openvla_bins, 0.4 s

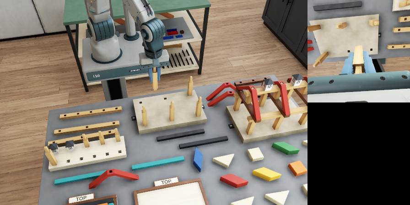R 4 -102 1088, 4 69 72, -98 16 -11, 19. Base. Camera 1816, -4 -69 -73

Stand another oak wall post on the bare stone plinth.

159 123 202 128 128 128 1 128 128 128
